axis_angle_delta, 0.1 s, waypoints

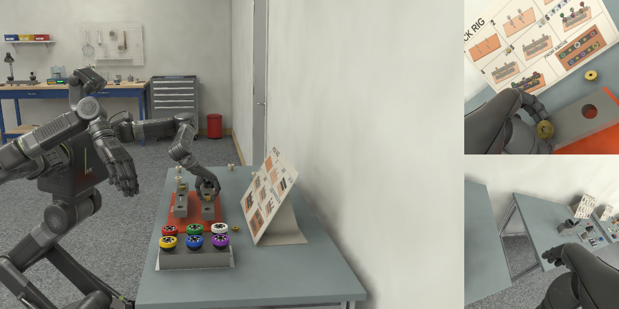R 474 -432 320, 0 0 -100, 88 -47 -1, 96, tips 15 -12 123, 21 106 124, 4 106 125, -13 107 122, -28 104 102. L 526 106 95, 0 -1 -100, -90 -44 0, 33, tips 15 -23 125, 24 -71 125, 7 -71 126, -10 -41 65, -21 -40 59. Base. Camera 1073 -1407 706, -27 93 -26, 96 28 -1

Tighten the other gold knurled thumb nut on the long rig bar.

right position: 0.0 0.1 0.0; rotation: -0.48 -0.37 0.79 0.8
left position: -0.1 0.0 -0.1; rotation: 0.01 0.01 1.00 41.3; gripper: 3.4; thumb: 0.0 0.0 0.0; index: 0.0 0.0 0.0; middle: -0.1 0.1 0.0; ring: 0.0 0.1 0.1; little: 0.0 0.1 0.1
base: 0.0 0.0 0.0
